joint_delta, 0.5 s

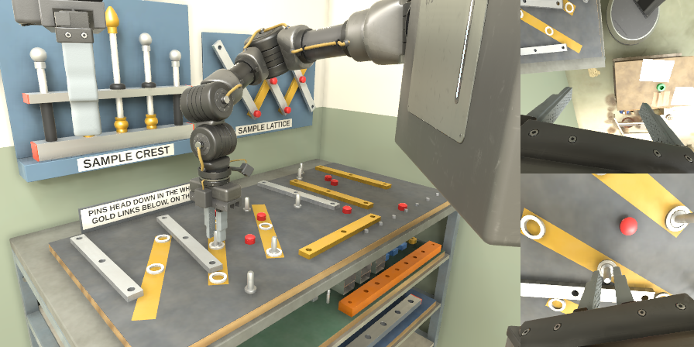R joints 84 41 -112 106 -66 -12 94, 461 -294 51, 0 0 -100, -87 50 0, 20. L joints 139 9 -130 107 -47 38 -142, 483 108 377, 0 0 -100, -54 84 0, 110. Torso joints 873. Camera 265 456 433, 13 -95 -30, -99 -14 1

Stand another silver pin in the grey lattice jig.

R536526491543488514516500 L499500501502500498502500 T501
